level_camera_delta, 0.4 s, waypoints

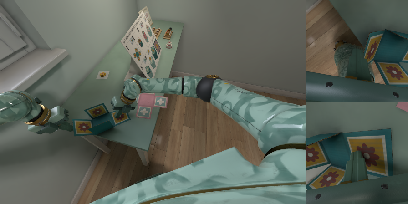R -186 525 290, -53 81 -25, 73 58 36, 0. L -363 475 200, 17 98 8, 88 -19 44, 0. Base. Head -18 54. Camera 1340, 0 81 58, 100 0 0

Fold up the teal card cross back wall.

R500506500500500499500 L561487531496500508500 B500500500
